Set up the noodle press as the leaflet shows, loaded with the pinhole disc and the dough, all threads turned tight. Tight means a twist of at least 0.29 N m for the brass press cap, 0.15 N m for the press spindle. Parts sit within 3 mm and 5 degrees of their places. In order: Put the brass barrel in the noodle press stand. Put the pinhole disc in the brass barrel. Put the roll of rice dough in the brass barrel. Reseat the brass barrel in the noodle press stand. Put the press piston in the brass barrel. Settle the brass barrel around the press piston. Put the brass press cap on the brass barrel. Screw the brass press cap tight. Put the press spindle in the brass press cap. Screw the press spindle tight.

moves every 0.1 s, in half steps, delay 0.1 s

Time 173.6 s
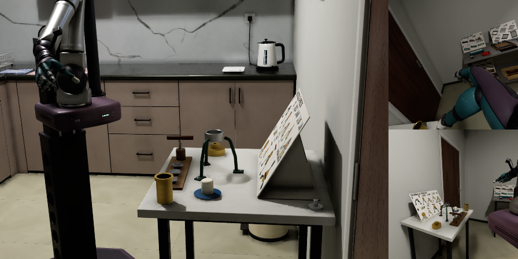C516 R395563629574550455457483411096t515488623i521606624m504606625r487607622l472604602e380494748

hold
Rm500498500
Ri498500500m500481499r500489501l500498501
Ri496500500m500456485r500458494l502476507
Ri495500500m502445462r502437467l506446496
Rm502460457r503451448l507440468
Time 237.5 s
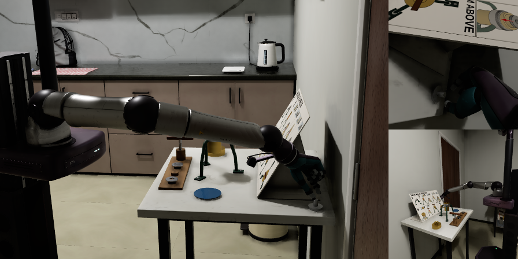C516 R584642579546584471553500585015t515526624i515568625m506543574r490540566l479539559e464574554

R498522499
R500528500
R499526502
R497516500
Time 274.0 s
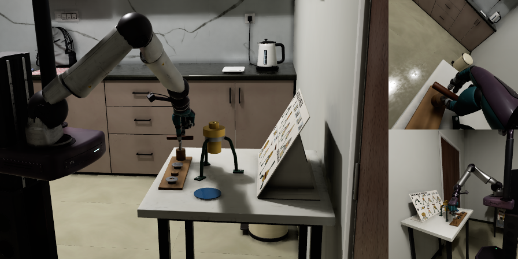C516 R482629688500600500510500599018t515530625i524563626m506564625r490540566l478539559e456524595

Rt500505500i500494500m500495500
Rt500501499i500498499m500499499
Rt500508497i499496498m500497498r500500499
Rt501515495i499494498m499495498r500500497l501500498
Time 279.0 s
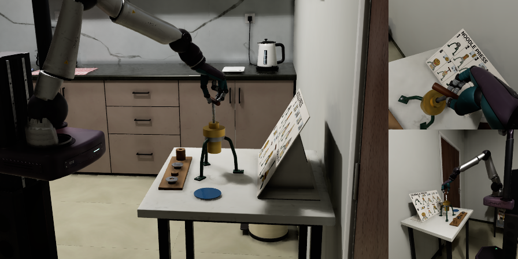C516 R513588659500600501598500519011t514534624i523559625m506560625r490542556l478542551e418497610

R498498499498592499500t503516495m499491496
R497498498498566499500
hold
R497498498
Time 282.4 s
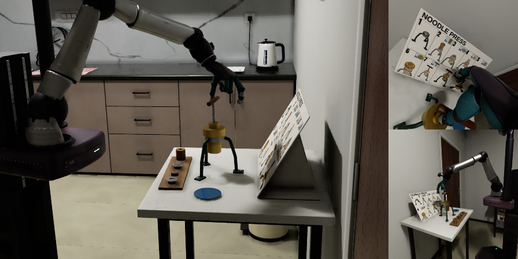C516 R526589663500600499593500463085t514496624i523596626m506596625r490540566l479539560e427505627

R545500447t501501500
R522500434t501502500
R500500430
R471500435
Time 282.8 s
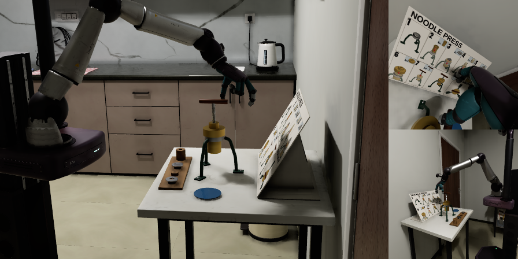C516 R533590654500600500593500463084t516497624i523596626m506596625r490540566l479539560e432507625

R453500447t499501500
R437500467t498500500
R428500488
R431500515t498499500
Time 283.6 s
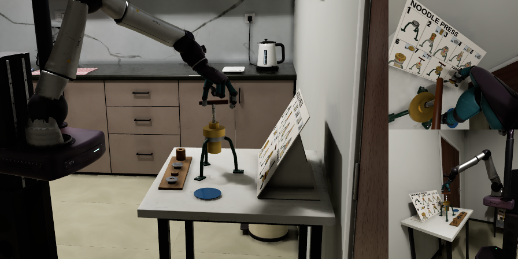C516 R517590653500600500593499463083t513498625i523596626m506596625r490540566l479539560e420500620

R527502561
R549500545
R561500526t503499500
R565500497
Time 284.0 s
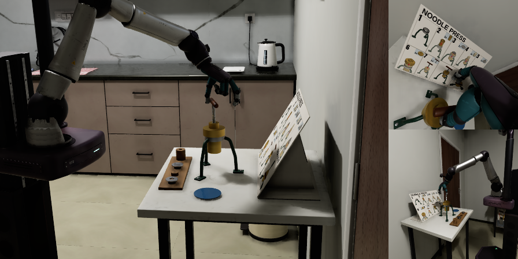C516 R522591663500600499593500463085t513496624i523596626m506596625r490540566l479539560e424504626

R562500474t503501501
R549500452
R532500439t501504501
R505500431
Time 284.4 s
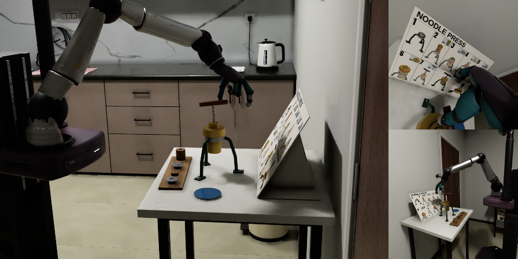C516 R532591658500600500593500463086t517495624i523596626m506596625r490540566l479539560e432508627

R482500431t499504500
R458500443t498502500
R441500458t497501500
R432500484
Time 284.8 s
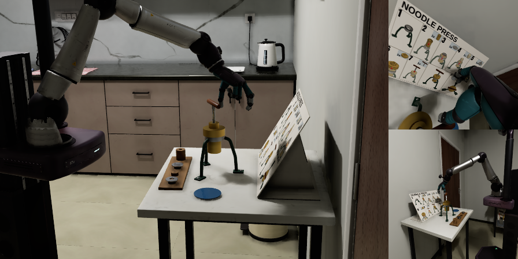C516 R529591648500600500593500463082t517499625i523596626m506596625r490540566l479539560e429505622

R428500506t497499500
R437502530t498498500
R451502548t498497500
R473502562
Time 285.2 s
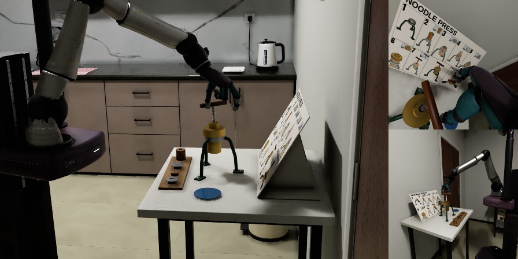C516 R518592649500600500593499463081t514500625i523596626m506596625r490540566l479539560e421500620

R495500569t501497499
R520500563
R541500551
R558502529t503499500
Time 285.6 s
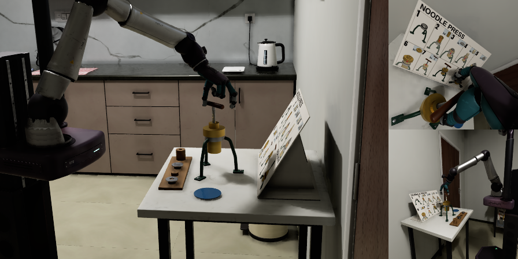C516 R519592660500600499593500463085t513496624i523596626m506596625r490540566l479539560e422502625

R564502508
R563500483
R555500461t502502500
R536500442t501503501
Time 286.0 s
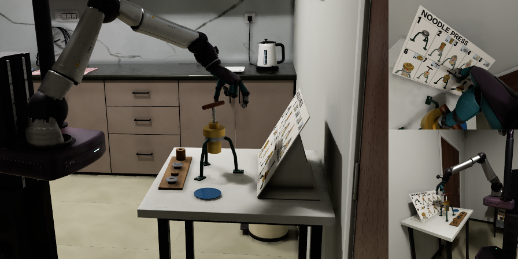C516 R530593661500600499593500463087t516494624i523596626m506596625r490540566l479539560e430508628

R516500432t500503501
R489500432t499503501
R468500436
R446500452t498502500
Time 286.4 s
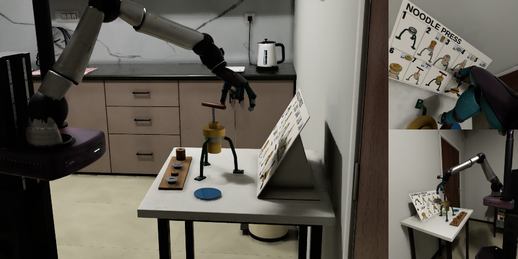C516 R532593651500600500593500463083t517497625i523596626m506596625r490540566l479539560e432507624

R433500472
R428500498t497500499
R431500521
R446500545t498497499
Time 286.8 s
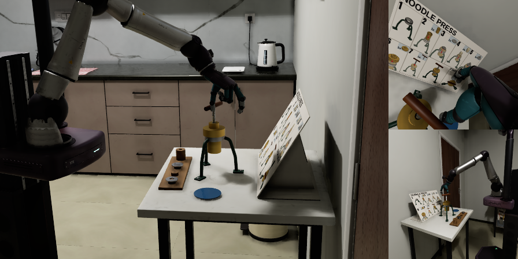C516 R522593647500600500593500463080t515501625i523596626m506596625r490540566l479539560e424502620

R462502559t499496500
R488502566t500496500
R510502566t501497500
R525500554
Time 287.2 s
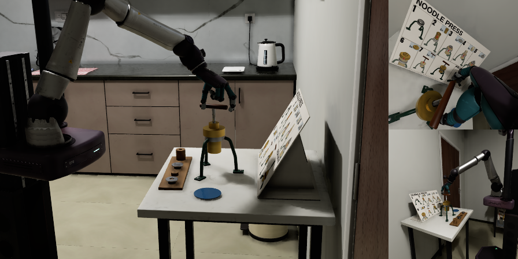C516 R517594656500600500593500463084t513497624i523596626m506596625r490540566l479539560e421501623

R534500538t502499500
R531500521t502500500
R527498511t504501500
R524498505t507504501e522512501
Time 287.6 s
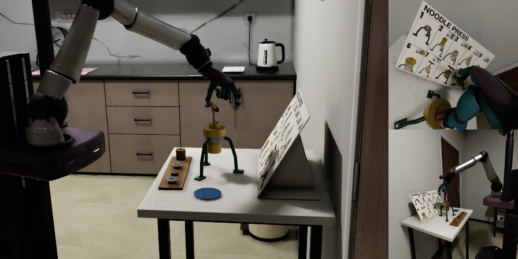C516 R522594663500600499593500464089t509492623i523596626m506596625r490540566l479539560e426505628

R520496503t509507502
R519496502t512509502
R516496499t513511503
Rt515514503
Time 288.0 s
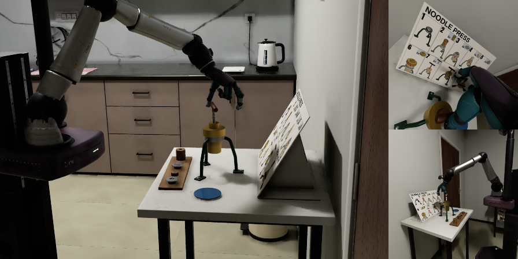C516 R524594663499600499593500464092t507489622i523596626m506596625r490540566l479539560e429507628

Rt517516503
Rt518518503
Rt518519503
Rt517519502
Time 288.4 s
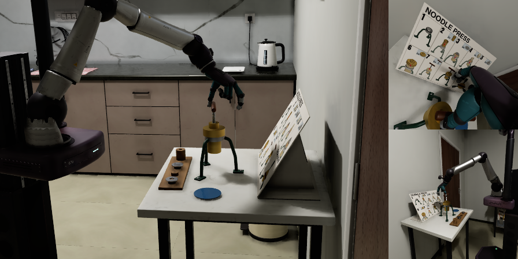C516 R524594663500600499594500465090t511491623i523596626m506596625r490540566l479539560e429507628

Rt516519502
Rt516519502
R504496501t517509503i500507499m500510500
R496496502t517508503
R486490502t513508502i500506499
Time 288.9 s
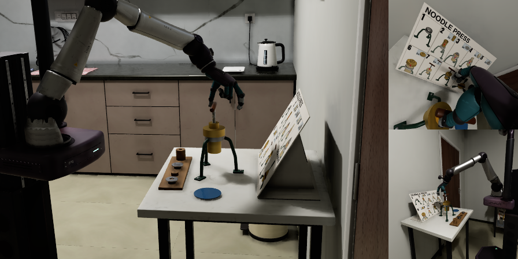C516 R524594663500600499594500465092t517492624i524598626m506599625r490540566l479539560e429507628

R477476500t508509502i500504499
R472448497502502497500t507507501
R470418490508502496500t503503500
R454406478518502493500t491495499
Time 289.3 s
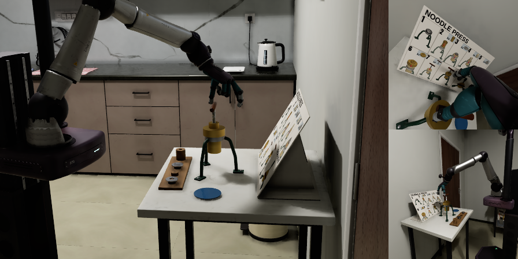C516 R522591664500600500593500464093t529497626i524606624m506606625r490540566l479539560e426505626

R433414462527500491500t486491498
R412434451535500487500t488491498
R399454444539500485500
R400466447538500486500t497497499
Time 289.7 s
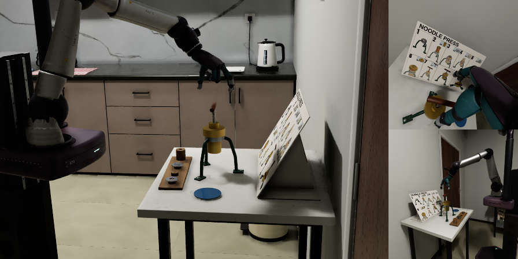C516 R512577660506599513593499463096t518490624i524606624m506606625r490540566l479539560e412496615

R406476452531500489500
R428484463523500493500
R457492477
R483496490
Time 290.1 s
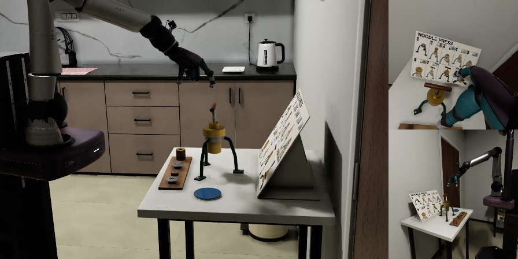C516 R497572652514594533593499463096t515488623i524606624m506606625r490540566l479539560e392491601

hold
hold
hold
hold
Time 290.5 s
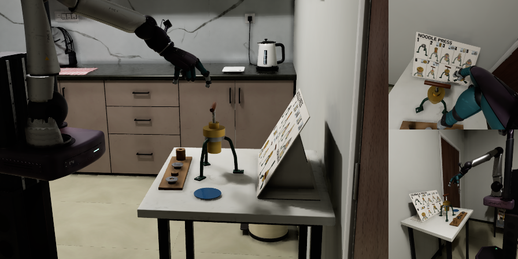C516 R495571652514593535593500463096t515488623i524606624m506606625r490540566l479539560e390491600

hold
hold
hold
hold
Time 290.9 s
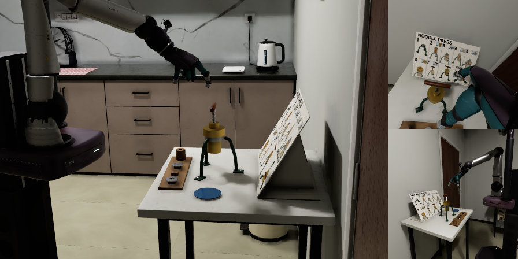C516 R495571651514593535593500463096t515488623i524606624m506606625r490540566l479539560e390491600

hold
hold
hold
hold
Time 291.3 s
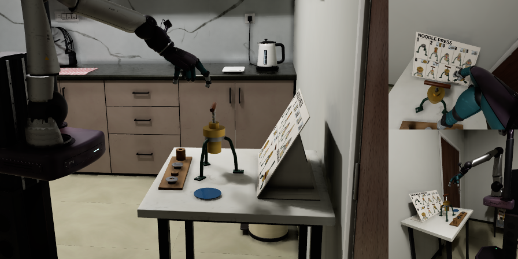C516 R495571651514593534593500463096t515488623i524606624m506606625r490540566l479539560e390491600

done
